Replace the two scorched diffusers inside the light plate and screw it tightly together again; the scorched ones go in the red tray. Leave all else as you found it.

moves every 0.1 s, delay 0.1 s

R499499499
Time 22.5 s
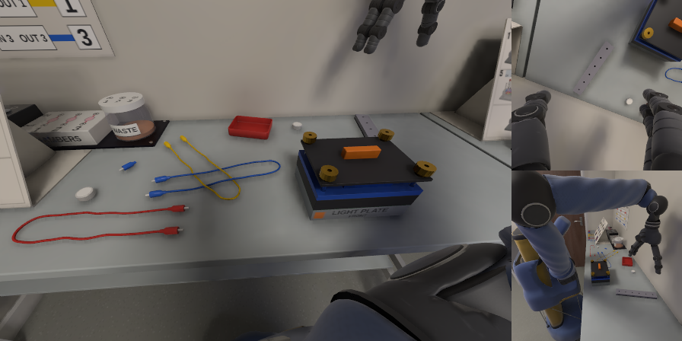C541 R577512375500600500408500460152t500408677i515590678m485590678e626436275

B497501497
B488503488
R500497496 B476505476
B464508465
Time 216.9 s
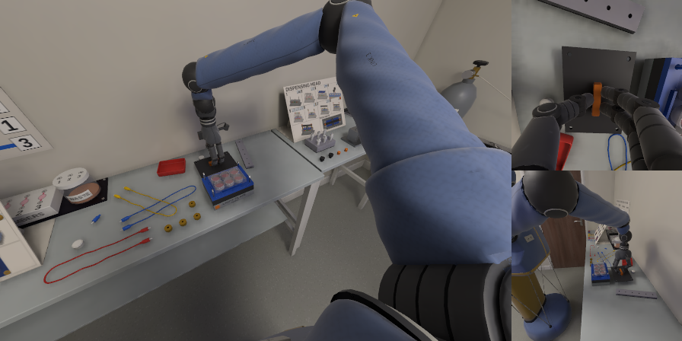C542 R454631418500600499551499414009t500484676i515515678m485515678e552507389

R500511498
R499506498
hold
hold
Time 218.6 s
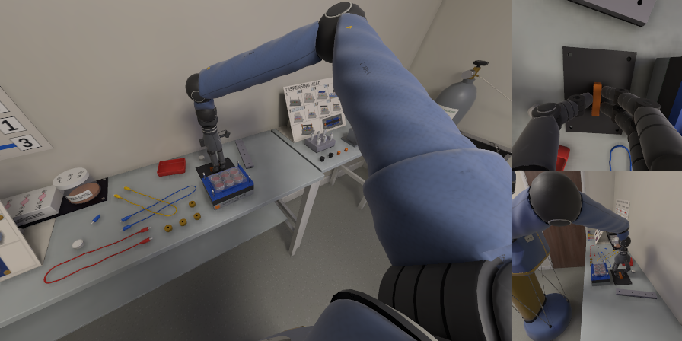C541 R454638418500600500551500414013t500482677i515517678m485517678e552511390

Ri500506500
Rt500495500
Ri500502500
hold
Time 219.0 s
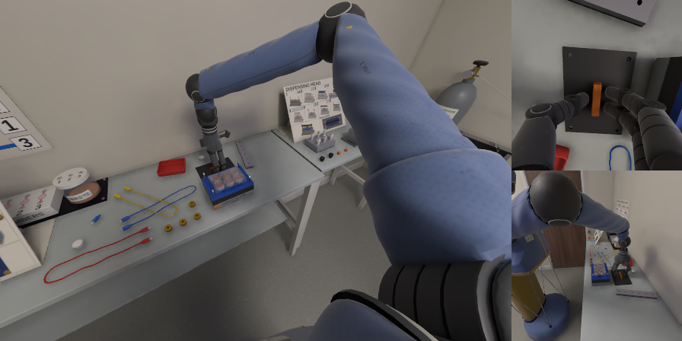C541 R454638418500600500551500414027t500474677i515524678m485524678e552511390

hold
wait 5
R499490499
R499481499t500496500i500504500m500504500
R500470499t500487500i500512500m500512500
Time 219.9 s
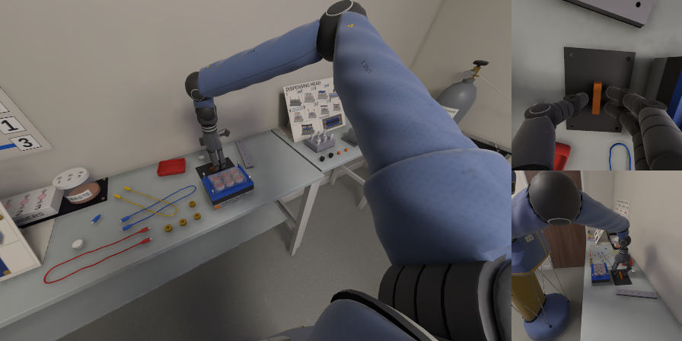C542 R454636418500600500551500414028t500474677i515525678m485525678e552511390

R500461499t500480500i500520500m500520500
R500454499t500475500i500525500m500525500
R501452496t500473500i500527500m500527500e503475490
R507461484t500472500i500528500m500528500e511477490
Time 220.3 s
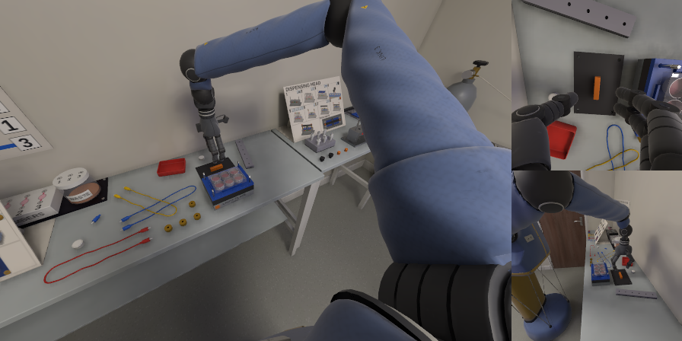C541 R454618418499600500551500414072t500452677i515546679m485546679e554503387

R515472470t500473499i500528499m500528499
R522486462t500481500i500521499m500521499
R524495458t500488499m500512499
R524499455e527498496
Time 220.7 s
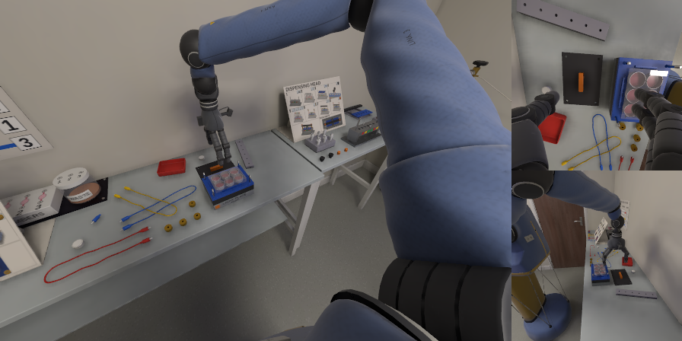C541 R462608405500600501551501414133t500421677i515577678m485577678e564494383

R523500455t500498500i500501500e525498496
R521505459e523504498
R518511465e518508500
R511515478t500501500
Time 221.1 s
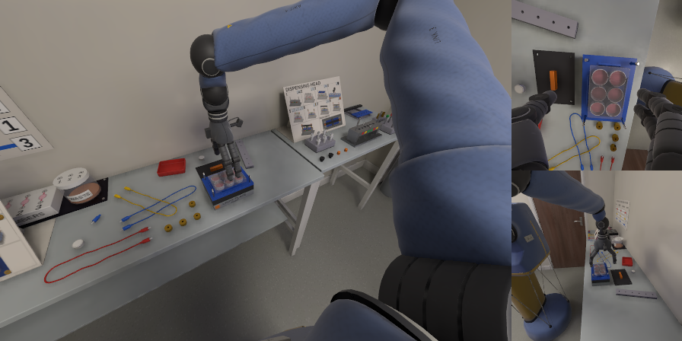C541 R471609389500600501551501414139t500418677i515579678m485579678e575493381

R504515490
R500509496
hold
hold
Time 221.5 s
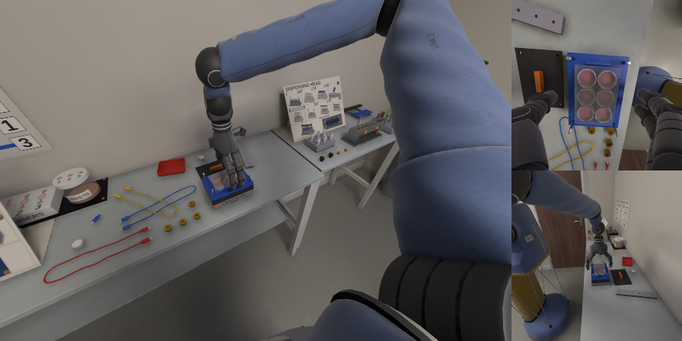C541 R474615383500600500551500414138t500419677i515579678m485579678e577496382

hold
R500499499
Rt500498500i500502500m500502500
Rt500494500i500505500m500506500
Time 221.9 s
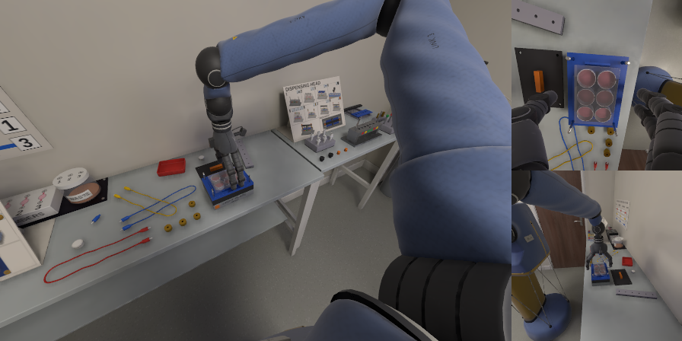C541 R474615384500600500551500414138t500419677i515580678m485579678e577497382

Rt500491500i500509500m500509500
Rt500491500i500509500m500509500
hold
hold
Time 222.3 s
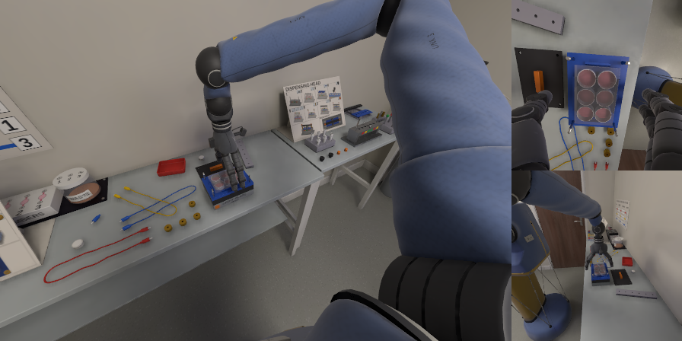C541 R474615384500600500551500414152t500409677i515590678m485590678e577497382

hold
hold
R498504498t500505500i500495500m500495500
R497509497t500510501i500491501m500491501
R496513497t500506502i500495502m500495502
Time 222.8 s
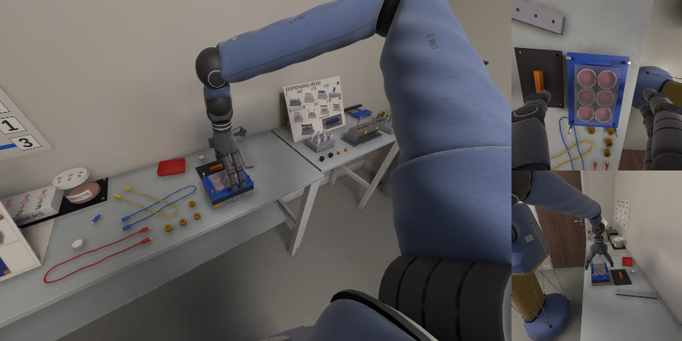C541 R474616383500600500551500414152t500409677i515590678m485590678e577497383

R496514497t500501500i500498500m500499500
R498512497t500501499i500497499m500497499
R499510498i500498499m500498499
R499509498t500503499i500497499m500498499
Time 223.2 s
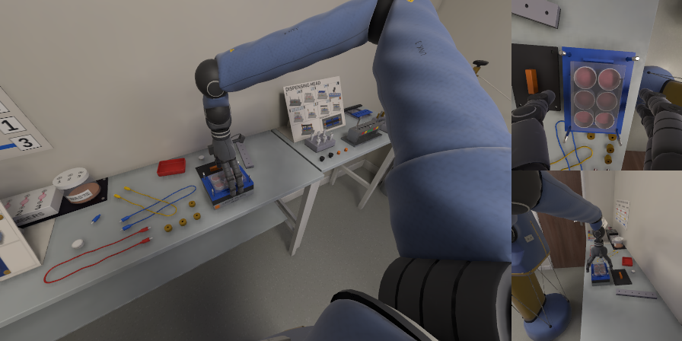C541 R473622383500600500551500414146t500415678i515583679m485584679e575501384

R499507498t500502500i500498500m500499500
R499503498t500511503i500491502m500491502e500502501
Rt500502501i500498501m500498501e501499500
Rt500510502i500492502m500492502
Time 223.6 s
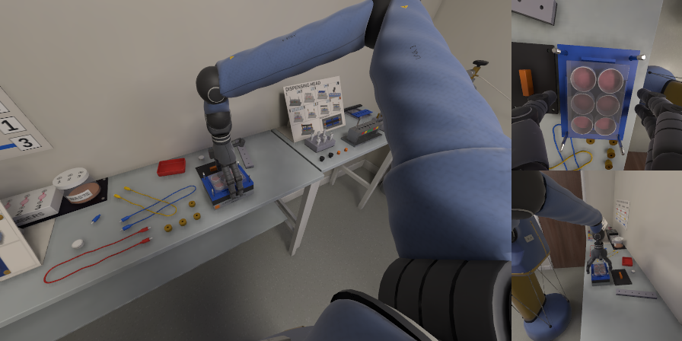C541 R473626382500600500551500414137t500420677i515579679m485580679e574503385

R500499499t500497499i500501499m500502499
Rt500505500i500496500m500496500
Rt500512501i500491501m500491501
Rt500522502i500483502m500483502
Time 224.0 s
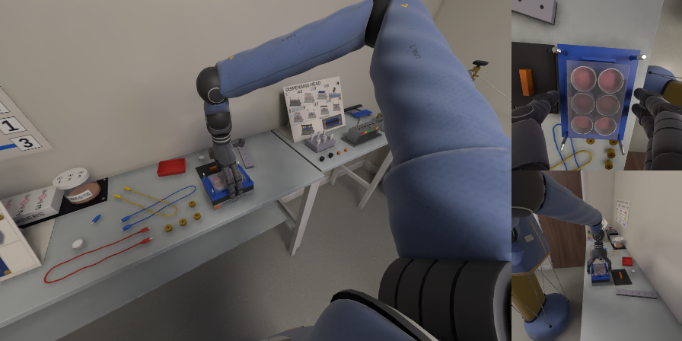C541 R473626383500600500551500414129t500424678i515575679m485576680e574502385

Rt500520501i500485501m500485501
Rt500520500i500484500m500487500
Rt500521500m500487500
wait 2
Rm500487501
hold
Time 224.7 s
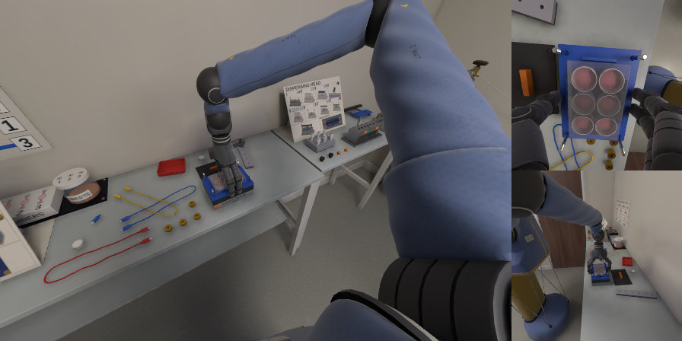C541 R473626383500600500551500414118t500428678i515569679m485569679e574502385

hold
R500496498
R500493499
R499492499499500499500
R499492498
R499492498
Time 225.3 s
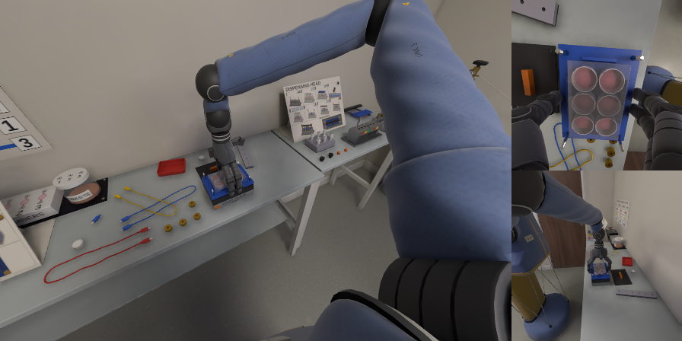C541 R472624383501600499551499414118t500428678i515569679m485569679e574502385

R500492499
R499493499
R499493499
R499492499
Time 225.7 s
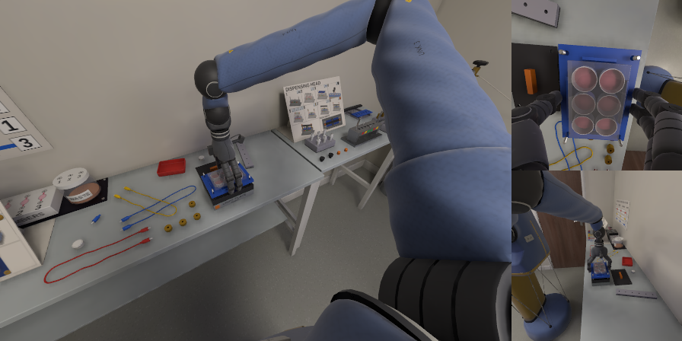C541 R472622383501600499551499414118t500428678i515569679m485569679e574500384

R499492499
R499492499
R499492499
R499492499
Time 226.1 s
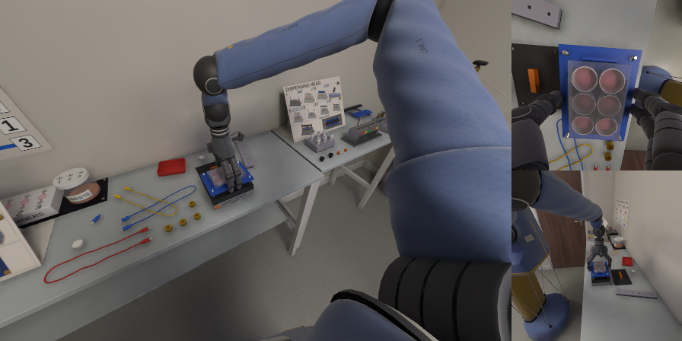C541 R472620383501600499551499414118t500429678i515570679m485569679e574499384

R500492499
R500492499
R499493499
R499493499
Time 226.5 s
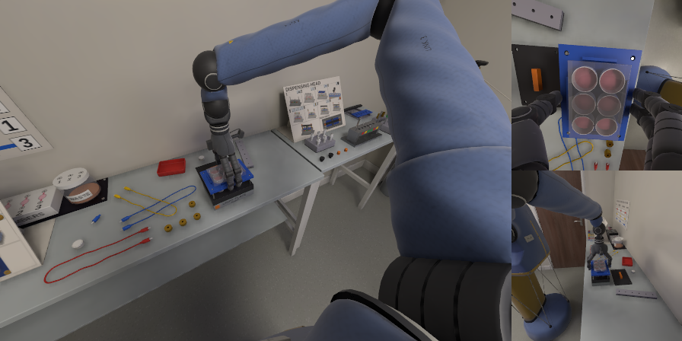C541 R472617383501600499551499414118t500429678i515570679m485569679e575498383

R499493498
R499493498
R500493499
R500494499
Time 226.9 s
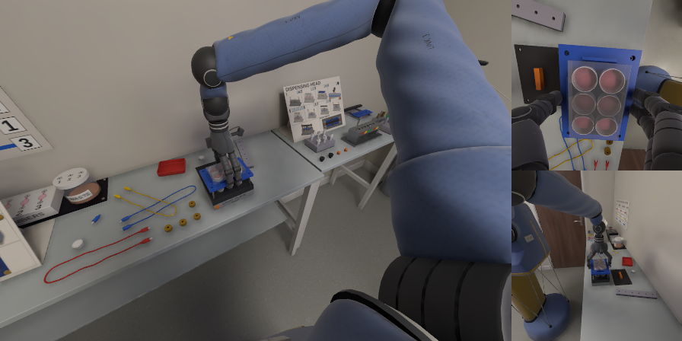C541 R472615383501600499551499414118t500429678i515570679m485569679e575497383

hold
hold
hold
R501492500
R506485502e507486492
